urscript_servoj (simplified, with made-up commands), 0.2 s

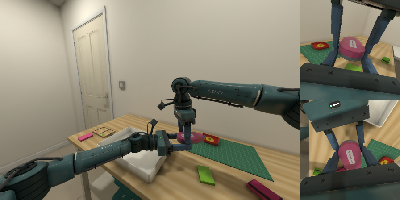R joints 124 35 -106 86 -68 101 -37, 484 -204 162, 1 -12 -99, 100 -10 2, 62. L joints 82 10 -87 75 -7 30 -92, 483 -209 133, -8 -100 0, -100 8 -2, 59. Torso joints 265. Base. Camera 122 -12 388, 97 -13 -19, -13 -99 0
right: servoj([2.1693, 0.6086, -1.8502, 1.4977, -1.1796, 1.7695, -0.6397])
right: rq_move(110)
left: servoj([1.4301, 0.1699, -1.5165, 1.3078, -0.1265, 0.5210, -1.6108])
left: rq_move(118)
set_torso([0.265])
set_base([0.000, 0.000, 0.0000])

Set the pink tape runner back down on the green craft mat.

right: servoj([2.1689, 0.6088, -1.8499, 1.4992, -1.1795, 1.7698, -0.6393])
right: rq_move(209)
left: rq_move(141)
set_base([0.000, 0.000, -0.0001])
